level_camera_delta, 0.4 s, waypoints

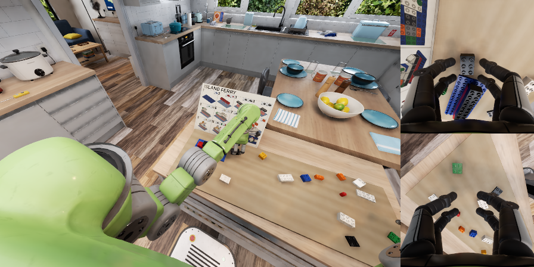R 689 520 72, 0 100 0, -84 0 -55, 36, tips 18 -26 146, 18 26 147, -18 26 147, -18 -26 147. L 200 614 434, 0 100 0, -8 0 -100, 43, tips 18 30 147, 18 -30 146, -18 -29 147, -18 30 147. Base. Camera 670, 0 75 66, 100 0 0

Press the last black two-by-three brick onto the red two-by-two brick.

R500500500t500500500i500500500m500500500r500500500 L500518500500500500498t500498500i500501500m500501500r500499500 B500500500
